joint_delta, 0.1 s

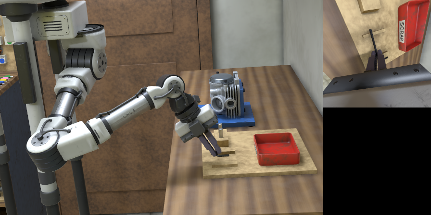R joints 104 66 -86 136 62 -83 -65, 620 -191 47, 50 2 -87, 87 3 50, 5. Torso joints 642. Base. Camera 628 -1573 657, -10 94 -32, 99 8 -8

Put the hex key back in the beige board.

R500500496498496500499501
